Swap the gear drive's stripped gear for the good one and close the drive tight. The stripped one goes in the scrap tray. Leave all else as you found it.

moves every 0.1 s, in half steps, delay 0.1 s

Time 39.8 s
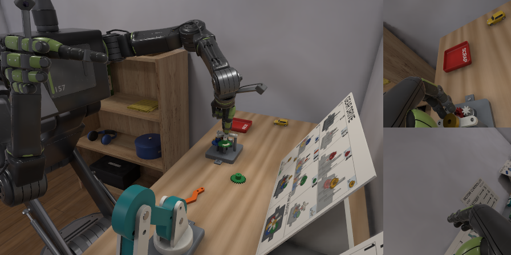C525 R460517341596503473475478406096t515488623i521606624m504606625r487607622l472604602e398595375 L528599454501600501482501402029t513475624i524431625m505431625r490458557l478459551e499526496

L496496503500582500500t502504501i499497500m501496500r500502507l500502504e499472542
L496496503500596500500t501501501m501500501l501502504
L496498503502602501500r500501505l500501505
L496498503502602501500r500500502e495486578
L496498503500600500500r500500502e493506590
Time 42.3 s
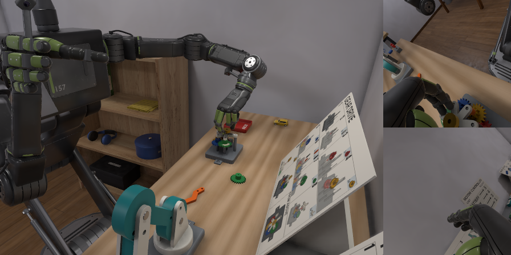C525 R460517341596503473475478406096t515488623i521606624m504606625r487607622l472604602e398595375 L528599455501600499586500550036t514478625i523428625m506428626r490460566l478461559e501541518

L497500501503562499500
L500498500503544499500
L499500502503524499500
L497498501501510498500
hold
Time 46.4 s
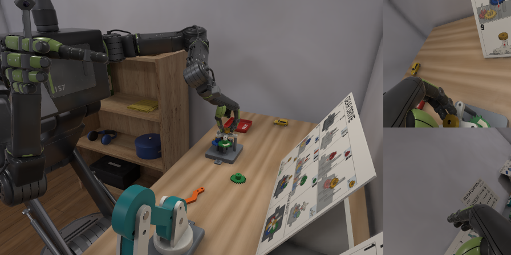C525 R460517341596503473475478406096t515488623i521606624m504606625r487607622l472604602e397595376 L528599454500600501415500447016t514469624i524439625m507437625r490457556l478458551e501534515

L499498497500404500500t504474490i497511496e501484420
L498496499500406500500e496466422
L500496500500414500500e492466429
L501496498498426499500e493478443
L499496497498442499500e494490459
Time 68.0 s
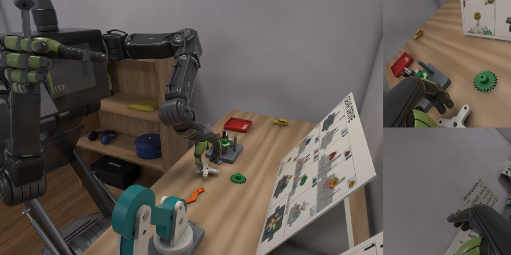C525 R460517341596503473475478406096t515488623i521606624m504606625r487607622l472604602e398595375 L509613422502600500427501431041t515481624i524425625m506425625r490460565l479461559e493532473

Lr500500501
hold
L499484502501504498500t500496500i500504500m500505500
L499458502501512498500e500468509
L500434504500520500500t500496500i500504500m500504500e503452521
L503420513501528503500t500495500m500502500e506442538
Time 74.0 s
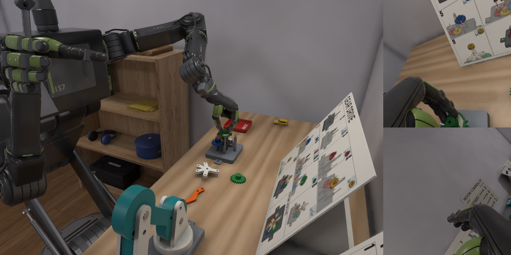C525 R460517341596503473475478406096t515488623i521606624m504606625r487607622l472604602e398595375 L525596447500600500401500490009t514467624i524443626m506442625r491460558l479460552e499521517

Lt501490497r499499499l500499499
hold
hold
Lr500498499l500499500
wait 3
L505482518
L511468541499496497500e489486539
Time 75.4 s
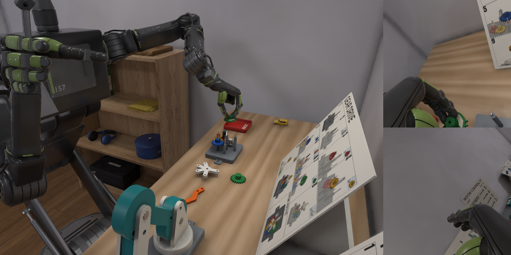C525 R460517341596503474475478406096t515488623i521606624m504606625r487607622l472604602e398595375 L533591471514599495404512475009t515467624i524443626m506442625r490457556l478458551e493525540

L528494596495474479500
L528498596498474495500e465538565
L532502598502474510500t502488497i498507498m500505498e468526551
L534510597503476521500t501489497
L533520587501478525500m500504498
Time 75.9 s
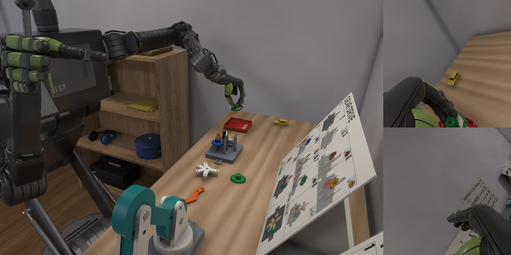C525 R460517341596503474475478406096t515488623i521606624m504606625r487607622l472604602e398595375 L543592498515599498413513453009t515467624i524443626m506442625r490457556l478458551e484532556

L524546568502478523500t501490497
L515570546501482516500
L508568524500488509500t501489496m500505498
L501550507499492502500t501487496i498508497
L498526499t501486496i498509497m500506498
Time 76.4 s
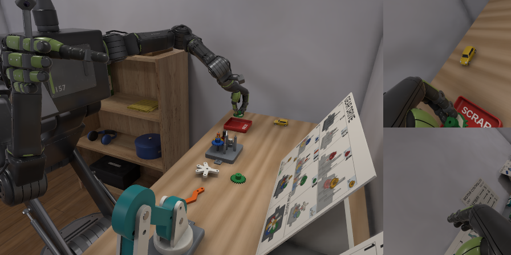C525 R460517341596503473475478406096t515488623i521606624m504606625r487607622l472604602e398595375 L547608509502600500419501441009t515467624i524443626m506442625r490457556l478458551e485535556

L496508498
L496498498
Lt501486495
hold
hold
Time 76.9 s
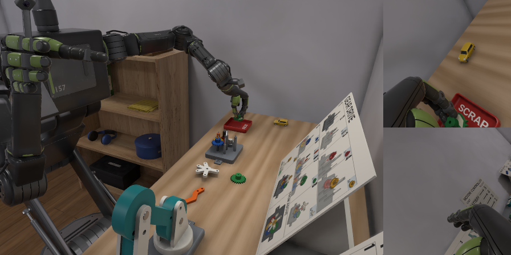C525 R460517341596503473475478406096t515488623i521606624m504606625r487607622l472604602e398595375 L547609509502600500420502441009t515466624i524443626m507442625r490457556l478458551e485536555

hold
hold
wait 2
L496518498502500496500
L496538498503498495500
L496540498503498495500
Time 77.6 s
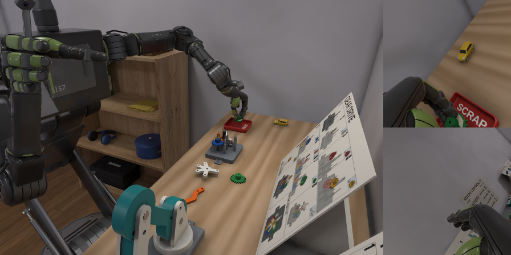C525 R460517341596503473475478406096t515488623i521606624m504606625r487607622l472604602e398595375 L547613509504600501420504440009t515466624i524443626m507442625r490457556l478458551e487537554

L497528501
L497516501
hold
hold
hold
Lt500493498i499504498m500503498
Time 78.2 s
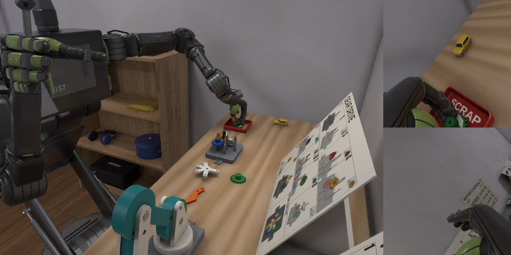C525 R460517341596503473475478406096t515488623i521606624m504606625r487607622l472604602e398595375 L547618509505600501420505440009t515466624i524443626m507442625r490457556l478458551e487538553

L498494499t500499500i500501500m500501500
Lt500502500i500498500m500498500
L497488501t500504500i500496500m500496500
L497466501t500510500i500486500m500488500r500501502l500501501
L496440498500502500500t500510500i499487499m500488500r500500504l500500503
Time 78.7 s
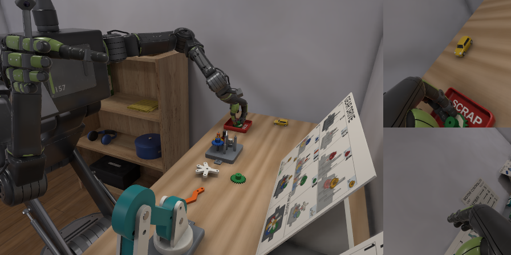C525 R460517341596503473475478406096t515488623i521606624m504606625r487607622l472604602e398595375 L547615509505600501420505440020t515472624i524437626m507437625r490457557l478458551e487537554

L496416494499506497500t500504500i500493499m500493500r500501503l500501504
L495402488500508496500m500499500r500502506l501503504
L490410462501510489500i500501500r500502505l501502505
L485430430500510482500i500501500r500501505
L483458412499512475500r500500502
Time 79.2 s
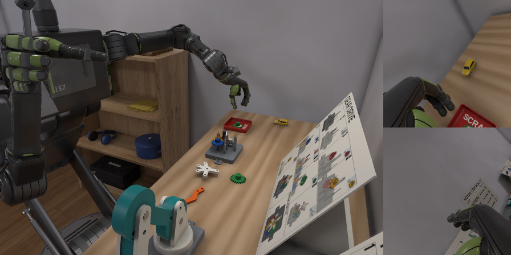C525 R460517342596503473475478406096t515488623i521606624m504606625r487607622l472604602e398595375 L545593501514599500417511446031t515476624i524430625m507430625r490460564l479461558e485534555

L481480408497514470500r500500502l500500501e529490459
L480492410493514465500r500500501e529492454
L480494414491514464500
L479494412491514469500
L481492408489516472500
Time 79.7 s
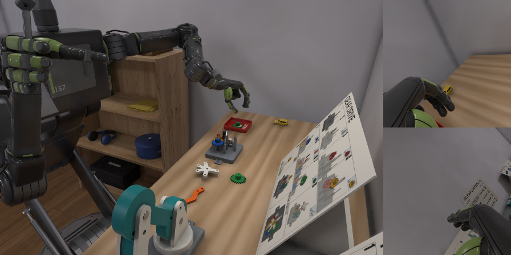C525 R460517341596503473475478406096t515488623i521606624m504606625r487607622l472604602e398595375 L542590476542590491417534455031t515476624i524430625m507430625r490460566l478461559e493533542

L482496400491518482500e530502430
L482498395496518496500e528494425
L486498397501516512500e523490422
L488500403506516523500e518486424
L490500408513516529500e513484424
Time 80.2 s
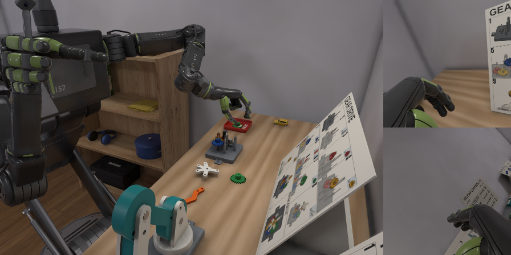C525 R460517341596503473475478406096t515488623i521606624m504606625r487607622l472604602e398595375 L538590449538591482411532468031t515476624i524430625m507430625r490460566l478461559e500532522

L491500415514514529500e509482424
L492502416515512532500
L492504413516512530500
L490514408517512529500
L489532410515512523500
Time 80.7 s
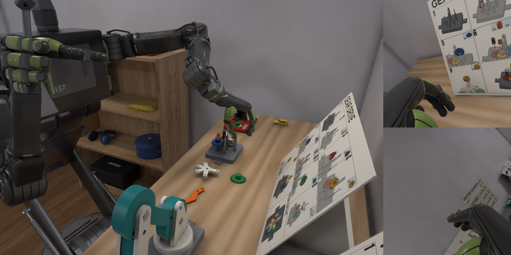C525 R460517341596503473475478406096t515488623i521606624m504606625r487607622l472604602e398595375 L534593425510599494402508482031t515476624i524430625m507430625r490460566l478461559e500530498

L492558436512512517500
L494578463506510510500e492538449
L497572487503506504500
L500552500499504502500
L501526503
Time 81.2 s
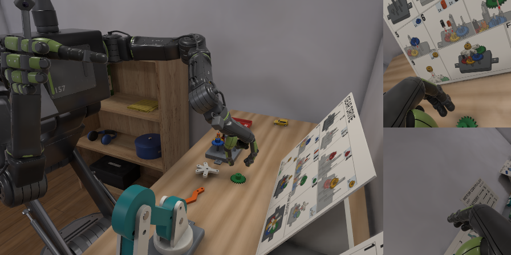C525 R460517341596503473475478406096t515488623i521606624m504606625r487607622l472604602e398595375 L533610415500600500400500490031t515476624i524430625m507430625r490460566l478461559e498539486

L499508502
hold
L497498501
hold
hold
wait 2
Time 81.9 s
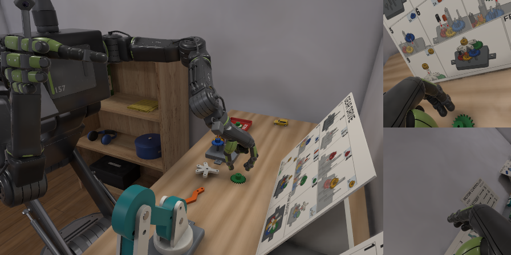C525 R460517341596503473475478406096t515488623i521606624m504606625r487607622l472604602e398595375 L533611415500600500400500490031t515476624i524430625m507430625r490460566l478461559e498539486

L500498504
hold
hold
hold
L497514501
L496530503501500498500
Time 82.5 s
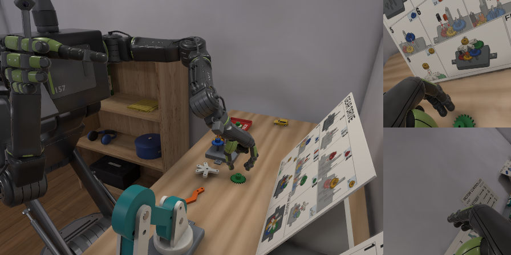C525 R460517341596503473475478406096t515488623i521606624m504606625r487607622l472604602e398595375 L533612415500600500400500490031t515476624i524430625m507430625r490460566l478461559e498540486

L496532503
L497524501
L497514501
L497506501
L499500502
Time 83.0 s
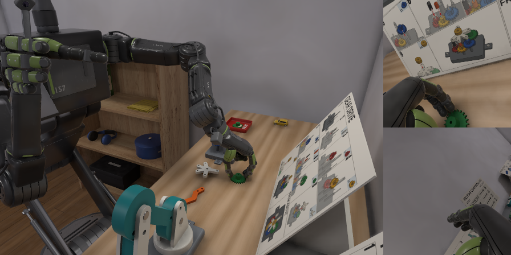C525 R460517341596503473475478406096t515488623i521606624m504606625r487607622l472604602e398595375 L533619416500600501400500490031t515476624i524430625m507430625r490460566l478461559e498544485

hold
hold
Lt500495500i500505500m500505500
hold
Lt500495500i500505500m500506500
Lt500496500i500505500m500506500
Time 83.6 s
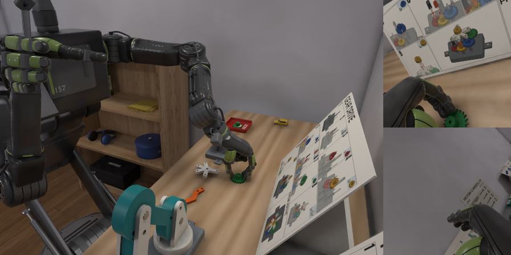C525 R460517341596503473475478406096t515488623i521606624m504606625r487607622l472604602e398595375 L533619416500600500400500490022t515472624i524435625m507435626r490460566l478461559e498544485

Lt500496500i500505500m500506500
Lt500496500i500505500m500506500
Lt500496500i500505500m500506500
Lt500501500i500505500m500501499
L499492502t500496499i499502499m499503498
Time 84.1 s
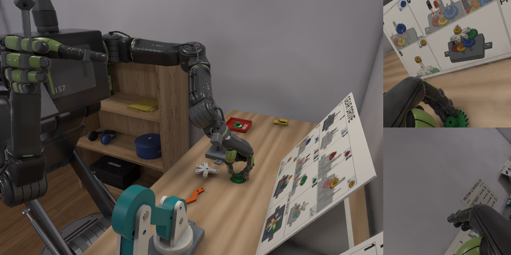C525 R460517341596503473475478406096t515488623i521606624m504606625r487607622l472604602e398595375 L533619416500600500400500490012t515469625i524441626m507442626r490460566l478461559e498544485

L497484501t501489497i499503499m499504498r500500498l501500499
L497474501t502484496i499504498m499506498r500500497l501500497
L497468501t501489496i499504498m500505498r500500497e501480498
L499472502t500490497i499506498m500506498r500500497l501500497
L500482500r500500497
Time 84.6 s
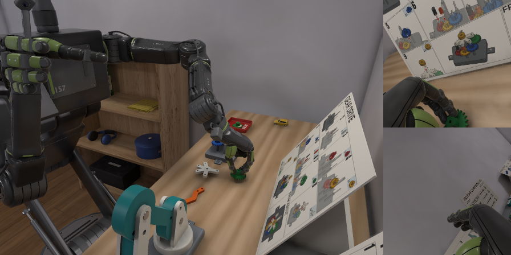C525 R460517341596503474475478406096t515488623i521606624m504606625r487607622l472604602e398595375 L533613416501600500400501490009t516466624i524441625m506443626r490460563l479461556e498540486

Lr500500497l500500498
Lr500500497l500500498
L497498501
Lt499490497r500499497l500499498
hold
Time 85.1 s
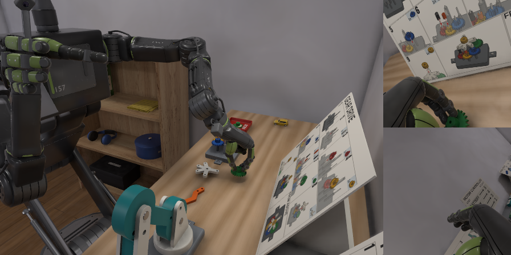C525 R460517341596503473475478406096t515488623i521606624m504606625r487607622l472604602e398595375 L533612416500600500400500490009t516467624i524442625m506443626r490460558l479461553e498540486

L499486502
L499464502m500505498r499499499l500499499
L497438505
L495420511501500498500
L491422531t498490497r500498499l500499499e504452533
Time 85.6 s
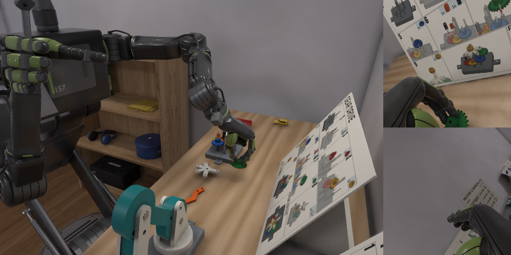C525 R460517341596503473475478406096t515488623i521606624m504606625r487607622l472604602e398595375 L532601417501600501400501490009t516467624i524442625m506443626r490458557l478459551e499534489

L483438556502500496500
L479460579502500496500t499489497m500506497
L479482588t499487496i498506498m500507497
L480496590503500499500t500486495i498507497m500507496
L478502590
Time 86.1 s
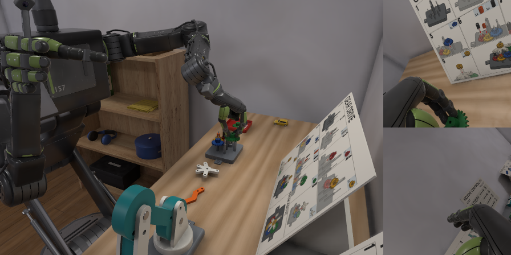C525 R460517341596503474475478406096t515488623i521606624m504606625r487607622l472604602e398595375 L528592436504600502401504491009t515467624i524442625m506443626r490457556l478458550e501528509

L481510571501500498500
L487522540t499486496
L494524517e499504511
L497514505t499488497i499506499m500506498
hold
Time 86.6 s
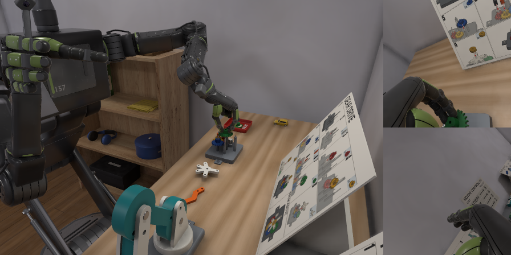C525 R460517341596503473475478406096t515488623i521606624m504606625r487607622l472604602e398595375 L526596447505600502401505491009t515467624i524442625m507443625r490457556l478458550e500529518

Li499506498
hold
hold
hold
hold
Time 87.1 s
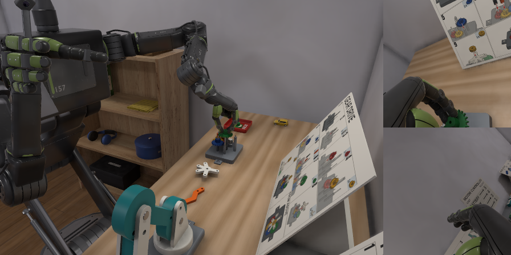C525 R460517341596503473475478406096t515488623i521606624m504606625r487607622l472604602e398595375 L526596447505600502401505491009t515467624i524442625m507443626r490457556l478458550e500529518

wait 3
L496504498503496499500
L495510497504494500500
L496512500
L497512501
L497514501
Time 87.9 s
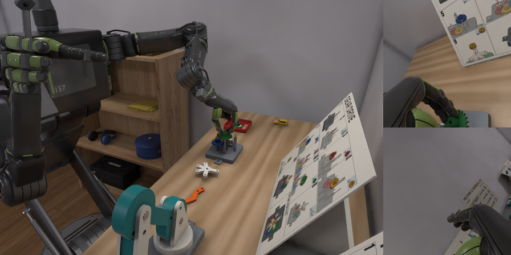C525 R460517341596503473475478406096t515488623i521606624m504606625r487607622l472604602e398595375 L525599447504600504401505488009t515467624i524442625m507443626r490457556l478458550e500530516

L497514501
L498516499t501488496m499507497
L498516499
L498516499
L497514501
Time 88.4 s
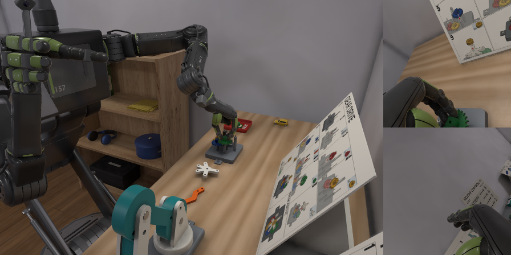C525 R460517341596503473475478406096t515488623i521606624m504606625r487607622l472604602e398595375 L525604447504600504401505488009t515466624i524442625m506443626r490457556l478458550e501533515

L497508501
L498502499
hold
hold
Lt500491497i499505498m500506497
Lt500497499i500502499m500502499
